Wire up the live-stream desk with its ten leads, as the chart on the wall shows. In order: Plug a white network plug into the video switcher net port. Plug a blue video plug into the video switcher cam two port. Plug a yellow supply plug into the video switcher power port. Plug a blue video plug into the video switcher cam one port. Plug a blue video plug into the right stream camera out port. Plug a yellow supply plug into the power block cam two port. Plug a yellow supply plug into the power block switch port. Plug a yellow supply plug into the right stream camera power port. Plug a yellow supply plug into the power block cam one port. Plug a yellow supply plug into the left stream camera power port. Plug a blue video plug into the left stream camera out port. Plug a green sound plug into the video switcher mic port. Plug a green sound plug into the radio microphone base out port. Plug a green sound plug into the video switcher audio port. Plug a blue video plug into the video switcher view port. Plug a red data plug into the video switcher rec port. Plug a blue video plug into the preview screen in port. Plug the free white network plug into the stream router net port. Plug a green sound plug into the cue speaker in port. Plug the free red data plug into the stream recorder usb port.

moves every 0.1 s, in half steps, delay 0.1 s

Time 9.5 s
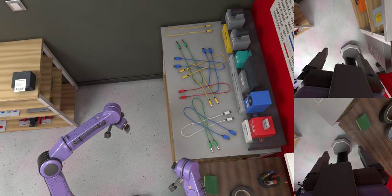C569 R520815279500600500585500448094e540776199 L441826340500600500585500448094e377773285

hold
L492500479
L479500447
L463500411
L454498382e403498454
L450498373e393520466
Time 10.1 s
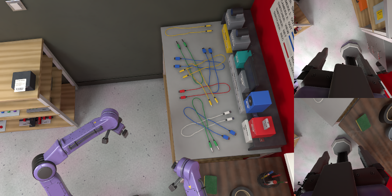C569 R521815279500600500585500448094e540776199 L436826329500600500585500448094e368771279

L452500380e395540479
L463500411e423538490
L479500447
hold
L498500493
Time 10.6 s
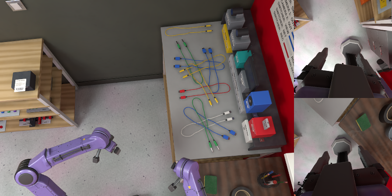C569 R520815279500600500585500448094e540776199 L429826312500600500585500448094e353776277

hold
hold
R498498499
R500492500e500492500 L500492500e502494501
R500480500e500480500 L502480501e502482501
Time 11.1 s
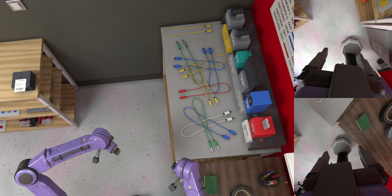C569 R520815279500600500585500448094e540776199 L429826312500600500585500448094e353776277

R500466500e500466500 L502464501e500466500
R501450498e500452500 L500450500e501452498
R501436498e496444499 L498438499e501442496
R501434498e496440501 L498434499e501440496
R500438500e497442501 L500438500e501442498
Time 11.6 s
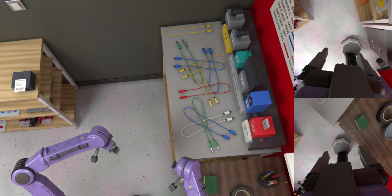C569 R521804279500600500585500448094e540767199 L429816312500600500585500448094e353767276

R500442500e498444499 L500440500e500444500
R500446500e500446500 L500446500e500446500
R500446500e500446500 L500446500e500446500
R500446500e500446500 L501446498e500446500
R500444500e500444500 L501446498e500444500
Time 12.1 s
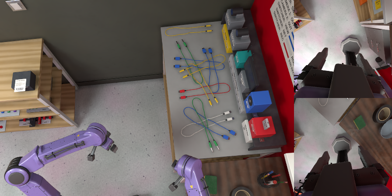C569 R521793279500600500585500448094e540756199 L429804312500600500585500448094e353756276

R500446500e500444500 L500446500e500444500
R500446500e500444500 L500446500e500444500
R500446500e500446500 L500446500e500446500
R500444500e500446500 L500446500e500446500
R500444500e500446500 L500446500e500446500
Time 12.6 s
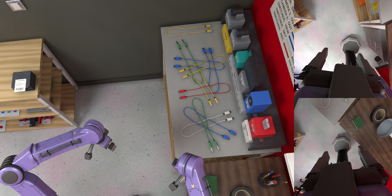C569 R521782279500600500585500448094e539744199 L429793312500600500585500448094e353744276

R500450500e502446501 L500450500e499448502
R500460500e506452500 L500458500e496452505
R500476500e506468500 L500474500e496468505
R500488500
hold
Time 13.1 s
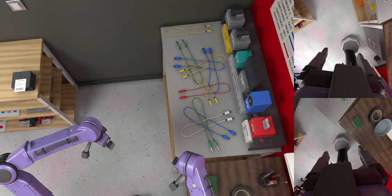C569 R521774279500600500585500448094e540736199 L429786312500600500585500448094e353736277

hold
hold
B500500503
B500500510
B501500521
B501500532
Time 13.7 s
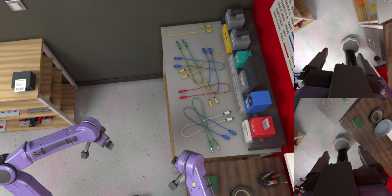C569 R519774281500600500587500450094e540736202 L426786312500600500587500450094e351736275

L496500501 B501500542
R495500503 B501500551
B502500559
B502500567
L498500499 B502500573
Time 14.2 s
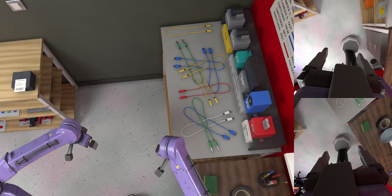C569 R503774294500600500593500464094e538736217 L407786310500600500593500464094e340736264

B502500579
R498498499 B502500583
B502500585
B502500586
B502500587
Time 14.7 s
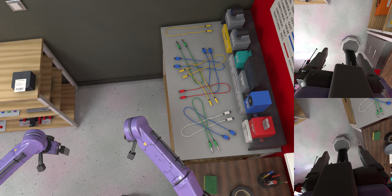C569 R467774312500600500600500495094e523736252 L371786297500600500600500495094e321736230

L501498498 B502500586
B503500583
B503500578
R500500500 B502500573
B501500567
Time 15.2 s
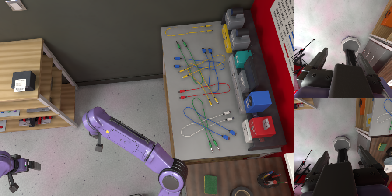C569 R431774318500600500597500523094e502736276 L343786276500600500597500524094e315736198

B501500559
B502500550
L502500501 B502500541
R504500501 L503500505 B501500531
B500500521
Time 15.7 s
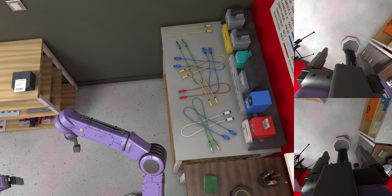C569 R409774317500600500592500540094e486736287 L330786261500600500592500540094e315736178

hold
R506498500 L504498499 B503500501
B508500494
B516500489
B524500484
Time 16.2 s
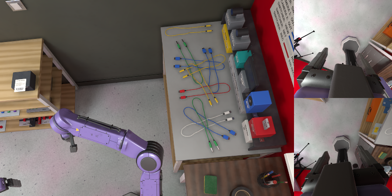C569 R409773318500600500592500540094e485736290 L330785262500600500592500540094e314736181

B531499480
L498502508 B537499476
R501502504 B544499472
B550499469
L501500504 B556498464
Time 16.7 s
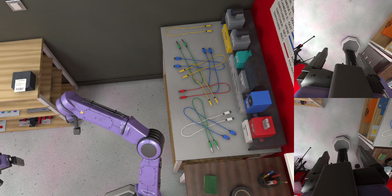C569 R413774339500600500595500532094e486736303 L329785290500600500595500532094e306736210

B560498460
B565498458
B569497456
B573497453
B575497452
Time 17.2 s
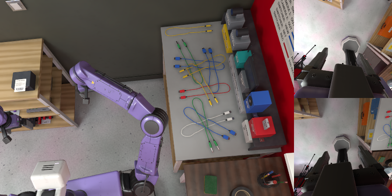C569 R423774372500600500599500517094e491736325 L333785336500600500599500517094e299736260

B576497452
L502500501 B577496449
B578496449
R504500499 B578496451
B577496452
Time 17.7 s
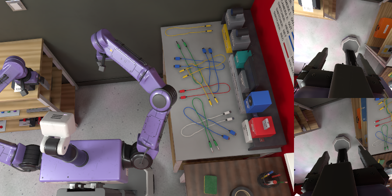C569 R442774408500600500600500499094e500736349 L347786389500600500600500499094e300736320

B575496452
B572497455
B568497458
B565497459
R499498496 B561497460
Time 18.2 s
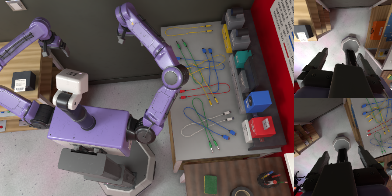C569 R465774437500600500599500483094e513736370 L368786434500600500599500483094e310736373

B555498466
B549498469
B543498473
B537499476
B530499483
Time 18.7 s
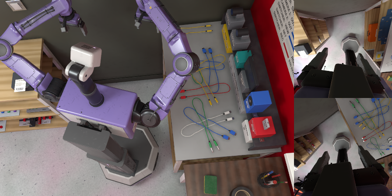C569 R483774455500600500596500472094e523736383 L386786463500600500596500472094e322736408

R497498497 L497498495 B523499487
B516499490
B509499495
B503499496
B499499492
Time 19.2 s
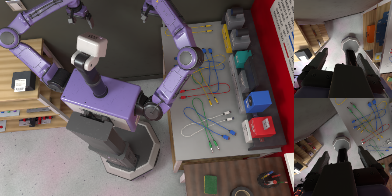C569 R488774461500600500595500470094e526736387 L391786471500600500595500470094e326736418

B498499483
B499499474
R504500499 B500499468
R506502500 B499499463
B498499457
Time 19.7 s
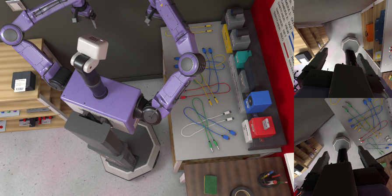C569 R495774455500600500593500463094e528736381 L399785472500600500593500463094e330736423

L501500498 B498499450
R499498496 B498499443
B498499438
L504500501 B498499433
B498500429
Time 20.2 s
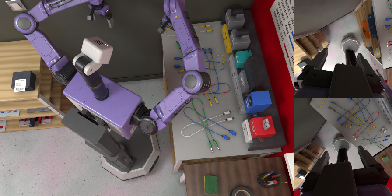C569 R515774436500600500583500444094e531736355 L425786473500600500583500444094e348736442

B497500425
R499498497 B496499420
B496499416
R499498496 B497499412
L503500499 B497499410
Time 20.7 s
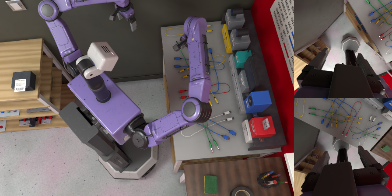C569 R534774406500600500564500423094e528736324 L458785467500600500564500423094e375736458

L503500499 B496499409
B496499409
B496499407
B496499407
B496499408
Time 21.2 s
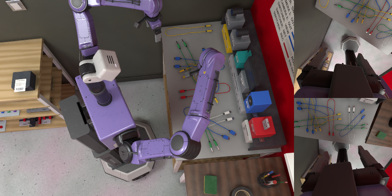C569 R545774371500600500540500408094e517736298 L489786451500600500540500408094e403736466

L500500500 B496499409
B496499412
B496499415
B496499417
B496499421
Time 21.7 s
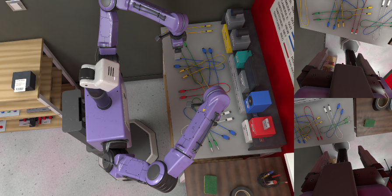C569 R544774329500600500507500400094e490736266 L518786422500600500508500400094e445736464

B497499426
B497499431
B497499437
R501500503 L499500502 B497498443
B497498448
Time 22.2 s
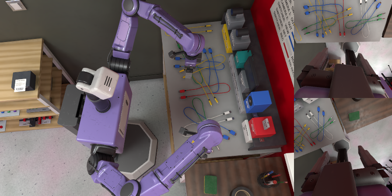C569 R535774300500600500484500401094e468736252 L531786397500600500484500401094e470736455

B498498455
L499500502 B498498462
L499500502 B499498469
B499498477
B499498484
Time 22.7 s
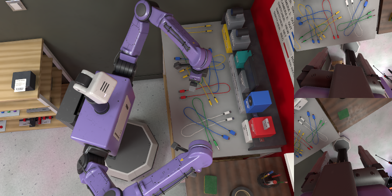C569 R527774287500600500472500404094e456736247 L535786383500600500472500404094e481736448

R501500504 L499500504 B499498492
hold
hold
hold
hold
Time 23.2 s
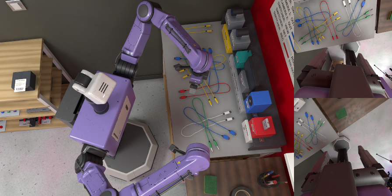C569 R526774285500600500470500405094e453736247 L536786382500600500470500405094e484736447

hold
hold
hold
L500500500 B500500500
L507504498496502499500
L516512495490506497500
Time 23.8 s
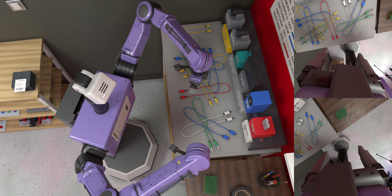C569 R526774285500600500470500405094e453736247 L536786382500600500470500405094e483736447

L532522491483508495500e524542524
L549532492476512490500e532562538
L565540494466512487500e535584547
L581546503460510481500e530602556
L594552515457506476500e520622561
